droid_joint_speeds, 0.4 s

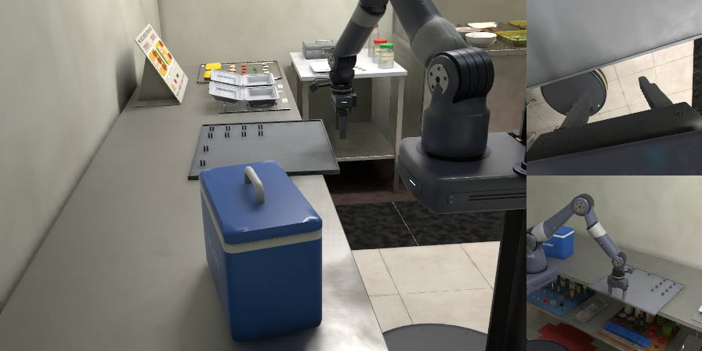R joints 69 57 80 0 42 -67, 238 -463 47, 0 0 -100, -4 -100 0, 80. Torso joints 582. Base. Camera 541 1224 629, -3 -92 -39, -100 5 -4

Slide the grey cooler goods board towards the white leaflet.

[-0.06, 0.14, -0.04, 0.00, -0.10, 0.06, 0.27, 0.000, 0.000, 0.000, 0.000]
